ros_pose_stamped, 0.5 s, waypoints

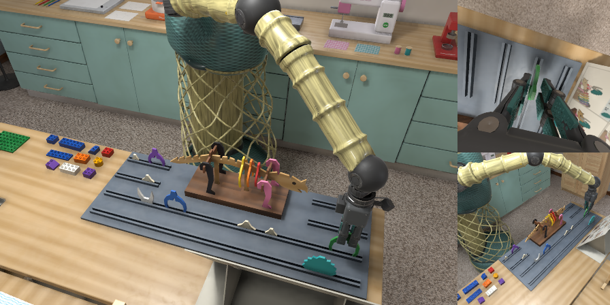R 994 -134 100, 0 1 -100, 70 -71 0, 22. Base. Camera 1408 -691 935, -68 33 -66, 45 89 -1
pose: {position: {x: 0.9939, y: -0.1336, z: 0.1000}, orientation: {x: -0.925, y: -0.381, z: -0.003, w: 0.003}}
gripper: {position: 0.0220}
base: {forward: 0.0000, left: 0.0000, turn_left: 0.000}

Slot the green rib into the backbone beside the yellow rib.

pose: {position: {x: 0.9931, y: -0.1336, z: 0.0997}, orientation: {x: -0.925, y: -0.381, z: -0.001, w: 0.000}}
gripper: {position: 0.0000}
